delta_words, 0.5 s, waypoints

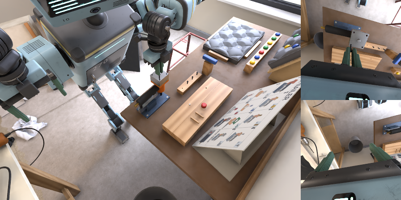R -343 405 289, 0 100 0, 70 0 72, 110. L -8 536 523, 0 100 0, 70 0 72, 7. Base. Camera 768, -7 82 57, 100 8 0

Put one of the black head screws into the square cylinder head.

R right 0 L right 1 down 9 away 1 tipaway 0 close 6 B500500500
